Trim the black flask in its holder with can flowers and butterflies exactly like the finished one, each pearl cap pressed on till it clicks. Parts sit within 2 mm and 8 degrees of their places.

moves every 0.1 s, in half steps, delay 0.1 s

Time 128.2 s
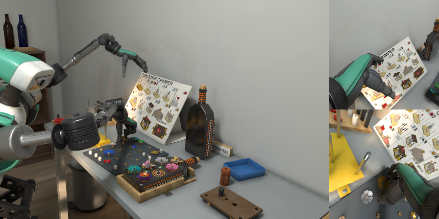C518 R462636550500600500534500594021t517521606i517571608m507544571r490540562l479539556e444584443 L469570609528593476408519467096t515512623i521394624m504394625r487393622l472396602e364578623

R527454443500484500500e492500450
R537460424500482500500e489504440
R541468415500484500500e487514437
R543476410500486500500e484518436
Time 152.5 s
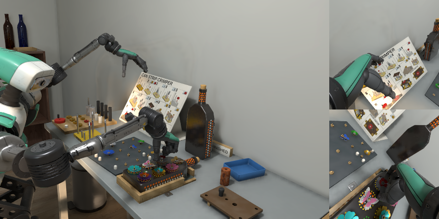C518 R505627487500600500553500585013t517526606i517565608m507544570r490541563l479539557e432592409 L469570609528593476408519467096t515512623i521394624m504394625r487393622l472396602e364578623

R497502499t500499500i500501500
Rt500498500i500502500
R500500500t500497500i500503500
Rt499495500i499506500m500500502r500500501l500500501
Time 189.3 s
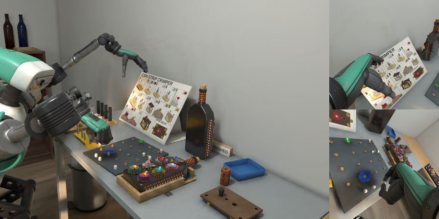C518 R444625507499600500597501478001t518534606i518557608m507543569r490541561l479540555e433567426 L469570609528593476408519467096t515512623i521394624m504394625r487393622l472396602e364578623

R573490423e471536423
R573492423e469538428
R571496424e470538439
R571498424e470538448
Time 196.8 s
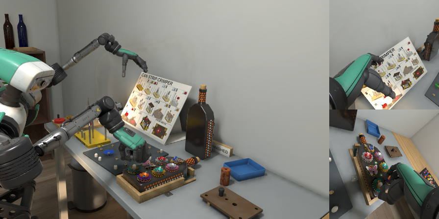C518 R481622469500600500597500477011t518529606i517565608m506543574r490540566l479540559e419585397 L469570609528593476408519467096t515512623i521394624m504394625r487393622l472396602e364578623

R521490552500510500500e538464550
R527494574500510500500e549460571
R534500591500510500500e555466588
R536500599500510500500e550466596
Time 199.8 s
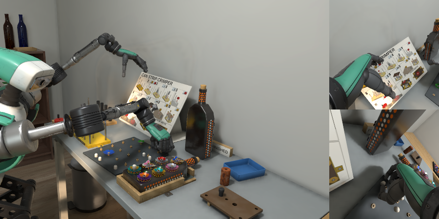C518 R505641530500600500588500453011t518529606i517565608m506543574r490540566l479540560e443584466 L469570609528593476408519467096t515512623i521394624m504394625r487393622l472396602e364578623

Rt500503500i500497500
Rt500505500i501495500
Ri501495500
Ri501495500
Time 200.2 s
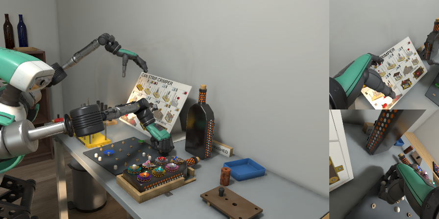C518 R505642530500600500588500453007t518531606i518563608m506543574r490540566l479540560e443584466 L469570609528593476408519467096t515512623i521394624m504394625r487393622l472396602e364578623

Ri500495500
Rt500501500i500495500
Ri500499500
Rt500500499i500498498m500500499l500500499
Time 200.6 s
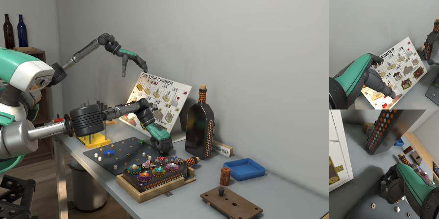C518 R505641530500600500588500453002t517534606i518558608m506543574r490540566l479540560e443584466 L469570609528593476408519467096t515512623i521394624m504394625r487393622l472396602e364578623

Rt500501499m500500497r500500498l500500498
Rt500502499i500497499r500500497l500500497
Rm500500497
Rm500500497r500500497l501500498
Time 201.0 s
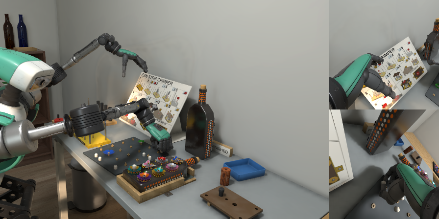C518 R505641530500600500588500453002t517534606i518557608m506543572r490540564l478540558e443584466 L469570609528593476408519467096t515512623i521394624m504394625r487393622l472396602e364578623

Rr500501498
R500498500
R500492500
R500482500
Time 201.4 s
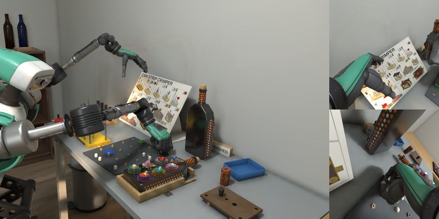C518 R505641530500600500588500453001t517534606i518557608m506543569r491541561l479540556e443584466 L469570609528593476408519467096t515512623i521394624m504394625r487393622l472396602e364578623

R500466500
R500452496500498500500
R504436482500490500500
R510428463500480500500
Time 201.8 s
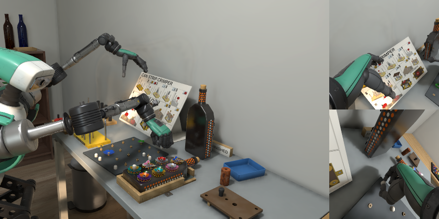C518 R505635530500600500589500454001t517534606i518557608m506543569r491541561l479540556e442581466 L469570609528593476408519467096t515512623i521394624m504394625r487393622l472396602e364578623

R519432438500474500500e498468422
R526448416500472500500e495474408
R530464403500472500500
R531480400501472502500
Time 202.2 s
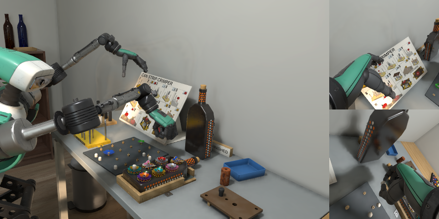C518 R509622518500600500595500470001t517534606i518557608m506543569r491541561l479540556e442575451 L469570609528593476408519467096t515512623i521394624m504394625r487393622l472396602e364578623

R533492399501472502500
R532500402500472500500e483516412
R527510414499472498500e481514424
R519518433500472500500
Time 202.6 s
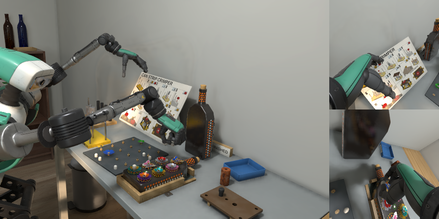C518 R516619497500600500600500490001t517534606i518557608m506543569r491541561l479540556e439577431 L469570609528593476408519467096t515512623i521394624m504394625r487393622l472396602e364578623

R512522462500482500500
R504524486
R500518500
hold
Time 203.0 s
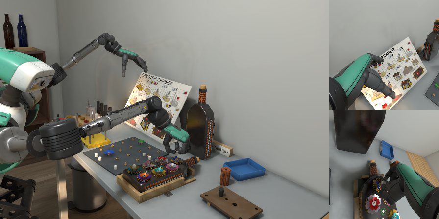C518 R519624488500600500600500504001t517534606i518557608m506543569r491541561l479540556e437581422 L469570609528593476408519467096t515512623i521394624m504394625r487393622l472396602e364578623

hold
hold
R500502500
R501504497
R501506497
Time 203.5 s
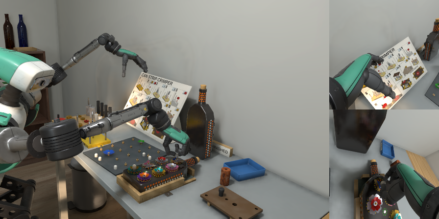C518 R519625488500600500600500503001t517534606i518557608m506543569r491541561l479540556e437581422 L469570609528593476408519467096t515512623i521394624m504394625r487393622l472396602e364578623

R501506497
R500506500
R500506500
R498504501
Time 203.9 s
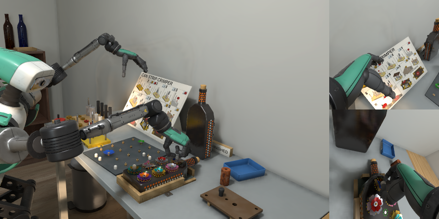C518 R519627487500600500600500503001t517534606i518557608m506543569r491541561l479540556e437582422 L469570609528593476408519467096t515512623i521394624m504394625r487393622l472396602e364578623

hold
hold
R500500500m500500499
Rt500501500i500499500m500500499
Rt500499500i500501500m500500501
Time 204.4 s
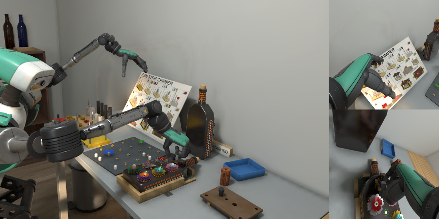C518 R519627487500600500600500503001t517534606i518557608m506543569r491541561l479540556e437582422 L469570609528593476408519467096t515512623i521394624m504394625r487393622l472396602e364578623

Rt500498500i500502500m500500501
Rt500498500i500502500
Rt500497500i500503500
Rt500499500i499504500m500500501r500500501l500500501
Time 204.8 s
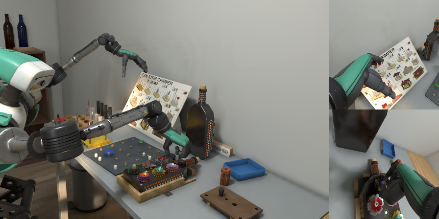C518 R519627487500600500600500503004t517532606i518559609m506543569r491541561l479540556e437582422 L469570609528593476408519467096t515512623i521394624m504394625r487393622l472396602e364578623

Rt500501500m500500503r500500502l500500502
Ri500501499m500500504r500499503
R500494500m500500502r500499503l500500502
R500488500m500500502l500500502
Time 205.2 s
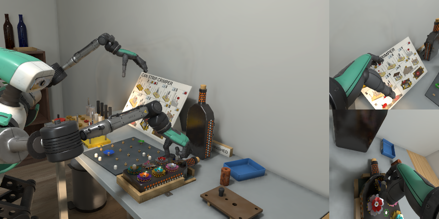C518 R519627488500600500600500503006t517532606i518562608m506543572r491541563l479540557e438582422 L469570609528593476408519467096t515512623i521394624m504394625r487393622l472396602e364578623

R499486498r499500502
R499488498
hold
hold
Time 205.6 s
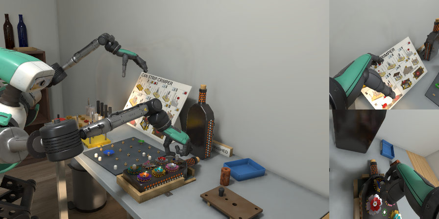C518 R519625487500600500600500503005t517532606i518562608m506543574r490540566l479540559e437582422 L469570609528593476408519467096t515512623i521394624m504394625r487393622l472396602e364578623

Rt500502500i500497500
Rt500504500i500495500
Rt500504500
Rt500503500i501495500
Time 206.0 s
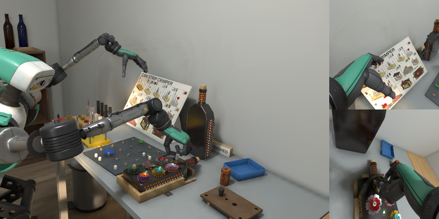C518 R519625487500600500600500503001t517535606i518559608m506543574r490540566l479540559e437582422 L469570609528593476408519467096t515512623i521394624m504394625r487393622l472396602e364578623

Ri501495500
Rt500502500i501495500
Rt500502500i500496500
Rt500503500
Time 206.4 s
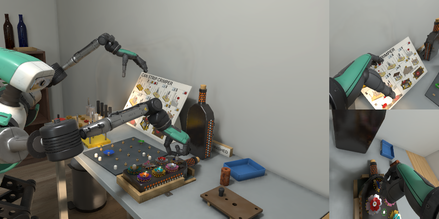C518 R519625487500600500600500503000t517537606i519554608m506543574r490540566l479540559e437582422 L469570609528593476408519467096t515512623i521394624m504394625r487393622l472396602e364578623

Rt500504500
R499504498t500505500
R499510498t501506496i501493496r500500499
R500516500t503517488i504482487m500500498r500500497l500500498
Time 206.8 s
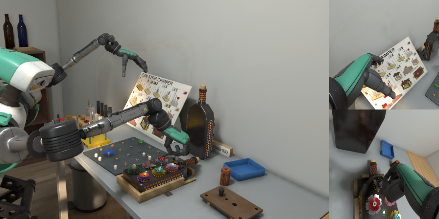C518 R519625487500600500600500503000t517541607i519552608m506543574r490540566l479540559e437582422 L469570609528593476408519467096t515512623i521394624m504394625r487393622l472396602e364578623

R500522500t505525478i507475477m500500497
R500528500t506528476i507474476m500500497r500500497l501500497
R499532498m500500497r500500497l501501498
R501536497m500500497l501501498
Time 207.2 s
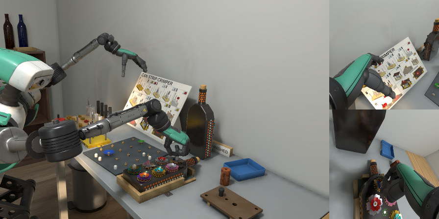C518 R519626487501600501600499503000t517542605i519551606m506543571r490540563l479540557e437582422 L468570609528593476408519467096t515512623i521394624m504394625r487393622l472396602e364578623

R502538499m500500497r500500497l500500498
Rm500500497l500500498
Rm500500497r500501497l500500498
R504526498t506526478m500500497l500501498
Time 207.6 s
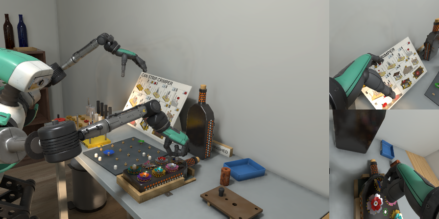C518 R519626487502600501600498503000t517542604i519552606m507543567r490540559l478540554e437583421 L468570609528593476408519467096t515512623i521394624m504394625r487393622l472396602e364578623

R504518498i507473478r500501498l500501498
R502510499m500501498r500501498l500501498
R502504499r500501499
R502502499t504519486i505481486m500500502r500500501l501499501
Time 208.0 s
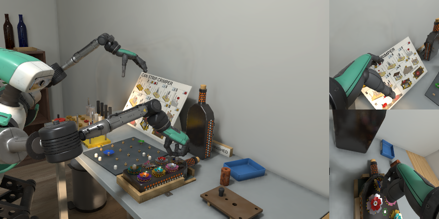C518 R519626487500600500600500503000t517542605i519552606m507544564r490541557l478542551e437583422 L469570609528593476408519467096t515512623i521394624m504394625r487393622l472396602e364578623

R502498499t502503497i501498497m500499507r500499504l501498504
R502494499t500489502i498512501m500499506r500499507l500499505
R500488500t500487502i498514501r500499506l500499504e499490503
Rt500488503m500500502r500500504e498490501
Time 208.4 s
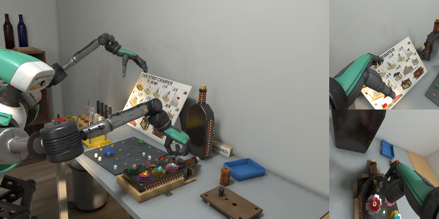C518 R519625487500600500600500503000t518537606i519558607m507543570r490540562l478540556e438582422 L469570609528593476408519467096t515512623i521394624m504394625r487393622l472396602e364578623

R498494501t500495500m500500502r500500502l500500502
Rm500501504r500500502
Rl500500502
hold
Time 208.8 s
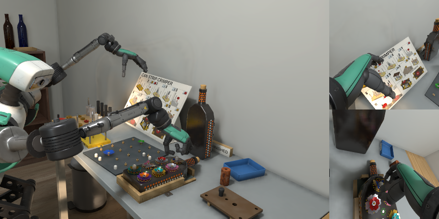C518 R519624487500600500600500503010t518529607i517565608m507543573r490540565l478540558e437581422 L469570609528593476408519467096t515512623i521394624m504394625r487393622l472396602e364578623

hold
R498492501500496500500l501499501
R496486502500492500500
R488482511500482500500
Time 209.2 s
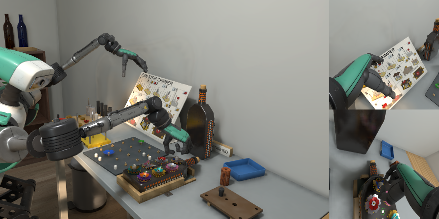C518 R519623488500600500600500505011t518529606i517565608m507544574r490540566l479539560e437581422 L469570609528593476408519467096t515512623i521394624m504394625r487393622l472396602e364578623

R476482524500470500500
R465484536500464500500
R456486546500462500500
R448492552500462500500e496496497
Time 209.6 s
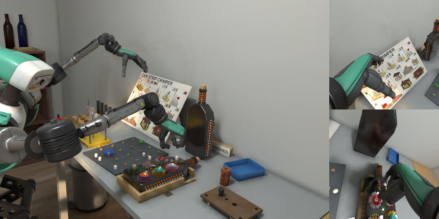C518 R513619493500600500596500526011t518529607i517565608m507544574r490540566l479539560e436581420 L469570609528593476408519467096t515512623i521394624m504394625r487393622l472396602e364578623

R446496556500462500500e497494499
R444508557500462500500
R446518556501464502500
R453536547501464502500
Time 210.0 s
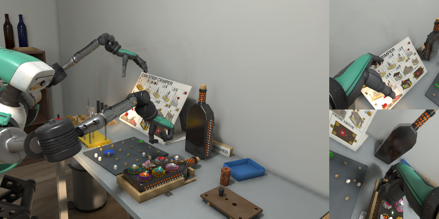C518 R502620505500600499585500552011t518529607i517565608m507544574r490540566l479539560e436581420 L469570609528593476408519467096t515512623i521394624m504394625r487393622l472396602e364578623

R460550539500464500500
R472560528502470499500
R484562517503478501500e506524499
R492550506501488502500e504516500
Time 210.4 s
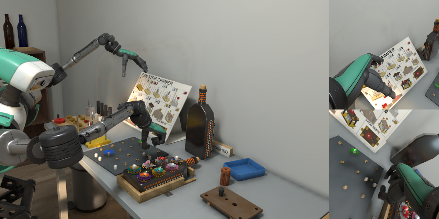C518 R494631513500600500571500571011t518529607i517565608m507544574r490540566l479539560e438586420 L469570609528593476408519467096t515512623i521394624m504394625r487393622l472396602e364578623

R496532502e503510501
R500514500
R499504498
hold
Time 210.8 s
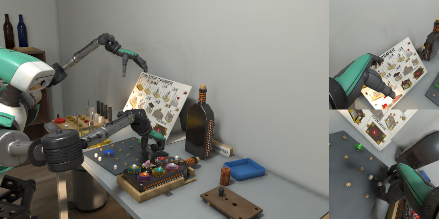C518 R494637513500600500568500573011t518529607i517565608m507544574r490540566l479539560e438588420 L469570609528593476408519467096t515512623i521394624m504394625r487393622l472396602e364578623

hold
hold
hold
R499506503
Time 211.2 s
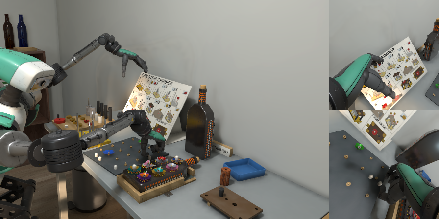C518 R494637513500600500568500573011t518529607i517565608m507544574r490540566l479539560e438588420 L469570609528593476408519467096t515512623i521394624m504394625r487393622l472396602e364578623

R498516505
R499520503
R498518501
R500512500
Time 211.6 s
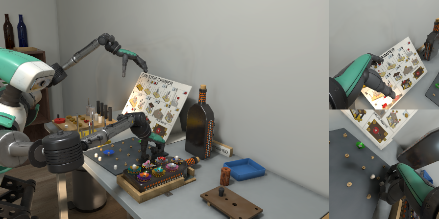C518 R494640514500600500568500573011t518529607i517565608m507544574r490540566l479539560e438589420 L469570609528593476408519467096t515512623i521394624m504394625r487393622l472396602e364578623

R500506500
R500502500
hold
hold
